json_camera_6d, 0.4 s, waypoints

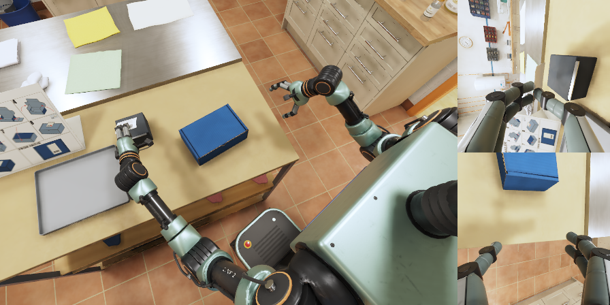R 209 -206 908, -43 8 90, -39 -91 -11, 103, tips 0 -61 146, 12 60 147, -12 59 147. L -374 -81 810, -38 -65 66, 12 67 73, 0, tips 0 7 144, 12 -6 146, -12 -7 146. Base. Camera 1780, 2 -41 -91
{"right": {"position": [0.209, -0.206, 0.908], "rotation": [-0.811, 0.401, -0.426, -0.395, -0.912, -0.108], "gripper": 0.103, "thumb": [0.000, -0.061, 0.146], "index": [0.012, 0.060, 0.147], "middle": [-0.012, 0.059, 0.147]}, "left": {"position": [-0.374, -0.081, 0.810], "rotation": [0.918, -0.353, 0.180, 0.116, 0.675, 0.729], "gripper": 0.000, "thumb": [0.000, 0.007, 0.144], "index": [0.012, -0.006, 0.146], "middle": [-0.012, -0.007, 0.146]}, "base": [0.000, 0.000, 0.000]}

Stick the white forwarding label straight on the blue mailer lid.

{"right": {"position": [0.208, -0.206, 0.908], "rotation": [-0.811, 0.401, -0.426, -0.395, -0.912, -0.108], "gripper": 0.103, "thumb": [0.000, -0.061, 0.146], "index": [0.012, 0.060, 0.147], "middle": [-0.012, 0.059, 0.147]}, "left": {"position": [-0.374, -0.081, 0.811], "rotation": [0.918, -0.352, 0.180, 0.116, 0.675, 0.729], "gripper": 0.000, "thumb": [0.000, 0.003, 0.142], "index": [0.012, -0.002, 0.144], "middle": [-0.012, -0.004, 0.145]}, "base": [-0.006, -0.001, -0.068]}
